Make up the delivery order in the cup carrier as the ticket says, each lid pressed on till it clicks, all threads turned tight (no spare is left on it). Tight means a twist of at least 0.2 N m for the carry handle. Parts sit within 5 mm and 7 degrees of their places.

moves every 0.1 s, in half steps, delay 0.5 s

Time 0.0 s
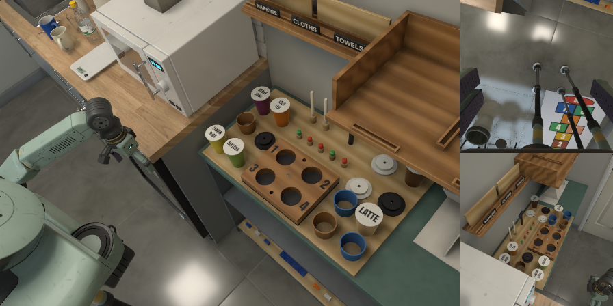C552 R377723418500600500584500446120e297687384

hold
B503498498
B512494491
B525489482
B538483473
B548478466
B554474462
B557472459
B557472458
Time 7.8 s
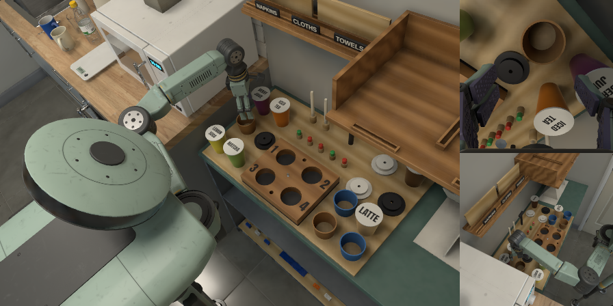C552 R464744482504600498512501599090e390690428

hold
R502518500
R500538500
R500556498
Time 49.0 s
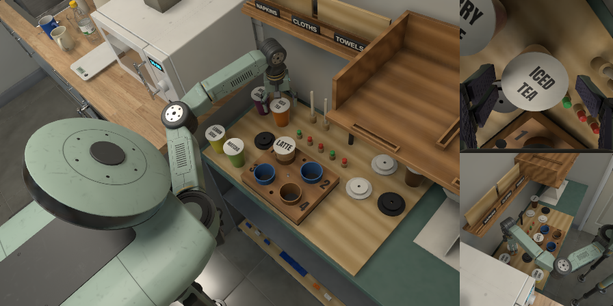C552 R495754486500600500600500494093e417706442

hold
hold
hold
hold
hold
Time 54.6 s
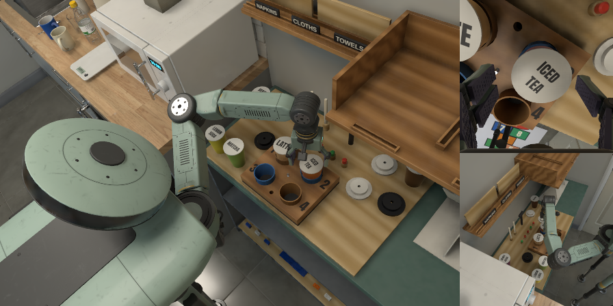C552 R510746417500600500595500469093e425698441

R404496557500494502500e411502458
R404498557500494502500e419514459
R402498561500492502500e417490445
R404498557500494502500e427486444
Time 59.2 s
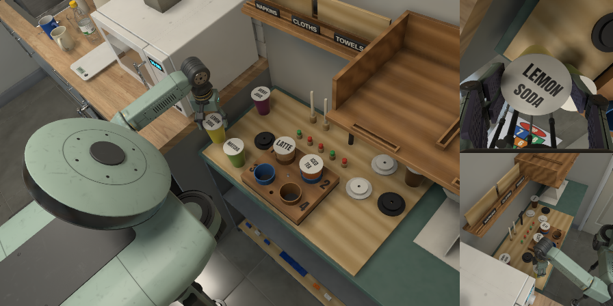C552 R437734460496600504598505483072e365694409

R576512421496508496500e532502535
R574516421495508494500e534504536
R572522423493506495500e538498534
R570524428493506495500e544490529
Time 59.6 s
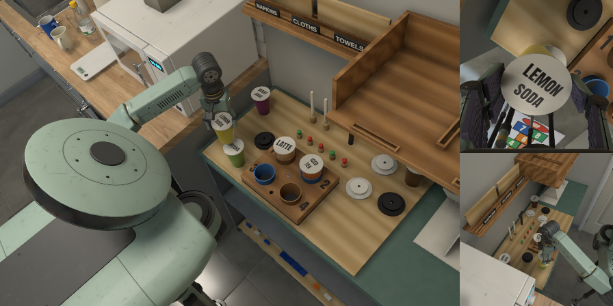C552 R449724447495600505597506477072e370686410

R556528441
R538532460498504498500
R520528480
R507520493
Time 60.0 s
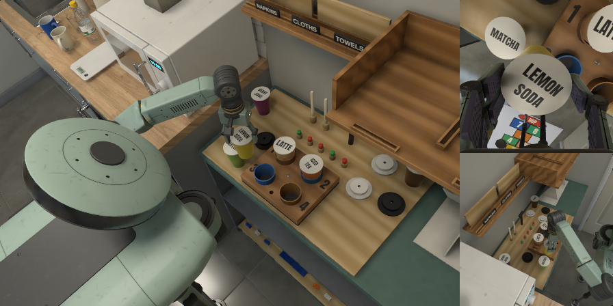C552 R464727431498600503596503472072e377686416

R502510500
hold
hold
hold
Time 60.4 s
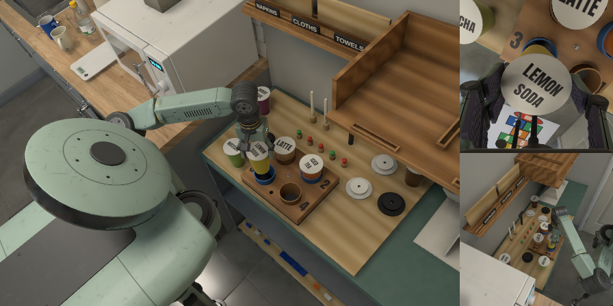C552 R474733420499600500595501469072e384684421

R498512500
R498530500
R500548500
R500558500
R500558498e497518506
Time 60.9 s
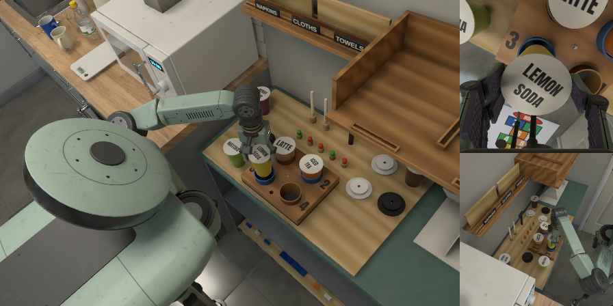C552 R474735420500600500595500469072e385685422

R500550498e496512504
R500534500
R500520500500500498520
R500508500
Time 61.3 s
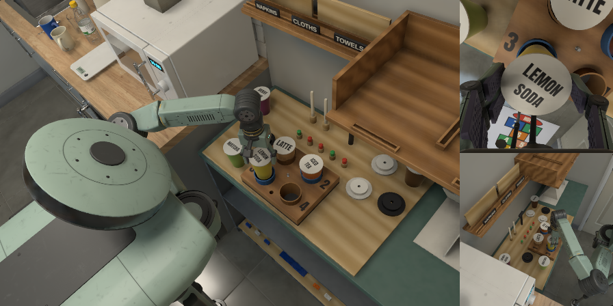C552 R474741420500600500595500469072e385687423

hold
hold
hold
hold
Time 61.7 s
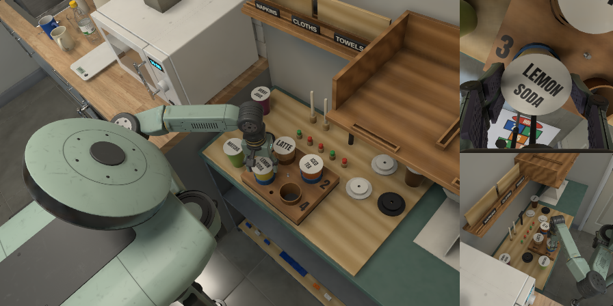C552 R474752420500600500595500469072e384691425

hold
hold
R500478500
R504456500
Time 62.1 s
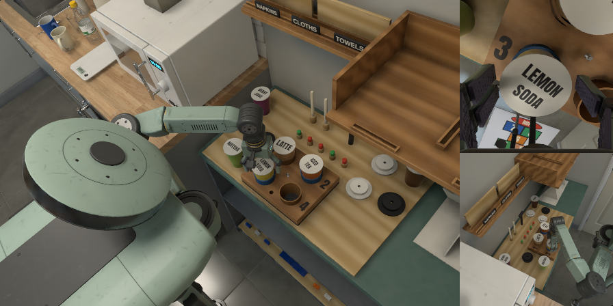C552 R474753420500600500595500469093e384691425

R524452501e528488513
R550464500498502498500e550508537
R582476499e580508551
R604484498496502496500e600496549
R614490497495502494500
R618490497495502492500
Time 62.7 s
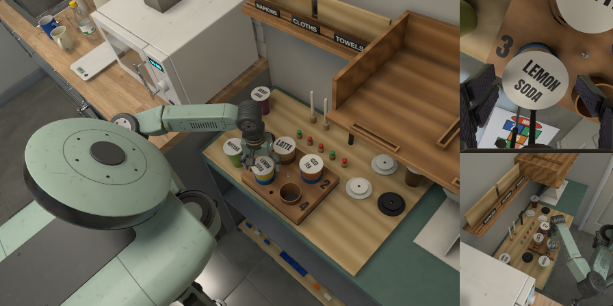C552 R475748420501600500595499469093e384690424

R614494497497502490500
R616498497497502488500
R616502497494500487500
R616506497492500487500
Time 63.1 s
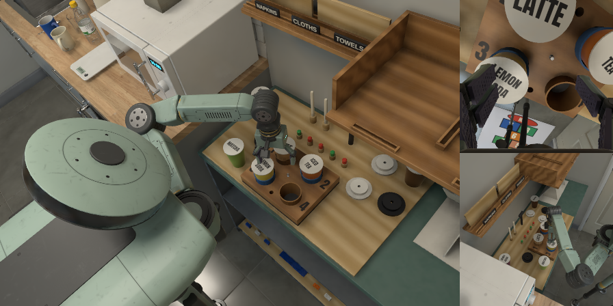C552 R490743419502600498595498468093e399690433

R614514495494500487500
R614520491496500486500
R613526485498498486500
R610530479501496488500
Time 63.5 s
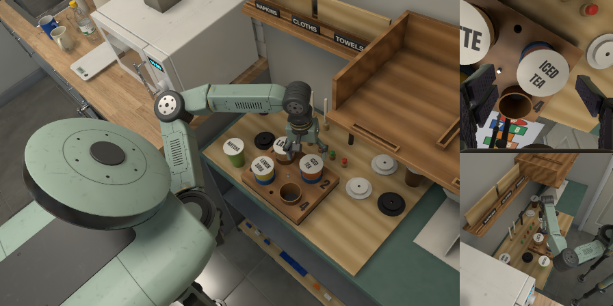C552 R514741418507600494594492467093e421689438

R608530476503496492500
R610524474506496497500
R610514476509496505500
R610502476509498511500
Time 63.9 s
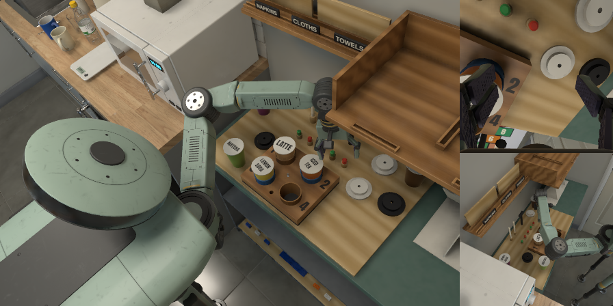C552 R538744417515598490593483467093e440693440

R612490477510498517500
R608484480510500521500
R591486482508500519500
R567496486508500513500
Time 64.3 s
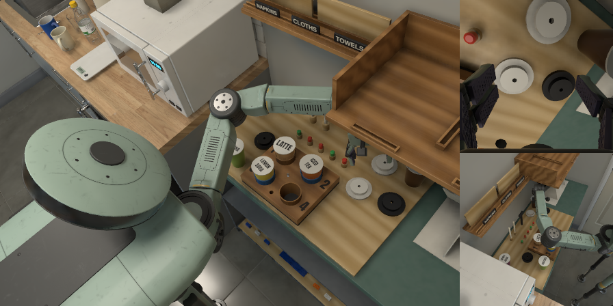C552 R560749412519598491593479469093e461696436

R536506496505500508500
R512514501
hold
hold
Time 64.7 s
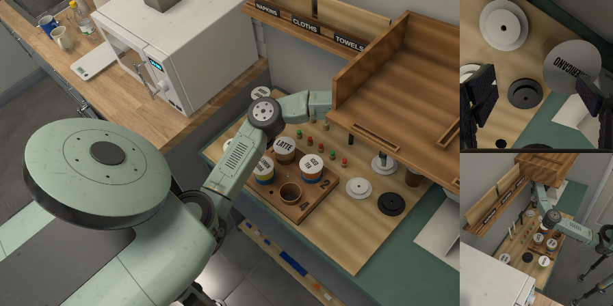C552 R583748407507600497595492469093e489696420

R500500500
hold
R500502502
R501512506
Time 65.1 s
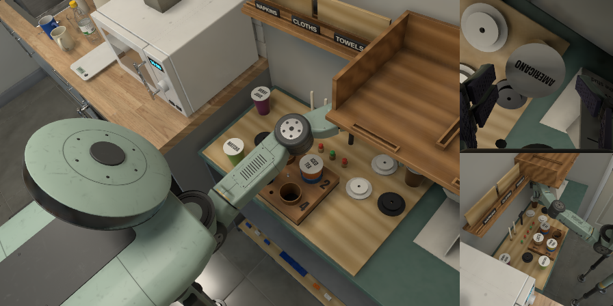C552 R592749404499600499595500469093e502699407

R501522506
R500528504
R500526502
R500518500
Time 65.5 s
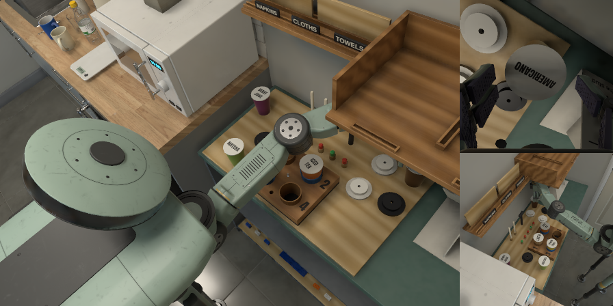C552 R592749405500600500595500469093e502699407

hold
hold
R500498500500500500471
hold
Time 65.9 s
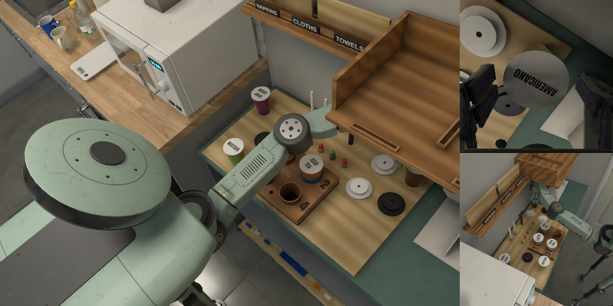C552 R592753406500600500595500469093e502700408

hold
hold
hold
hold
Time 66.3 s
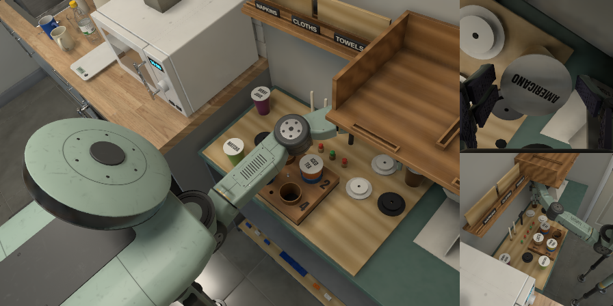C552 R592755406500600500595500469093e502702409

hold
hold
hold
hold
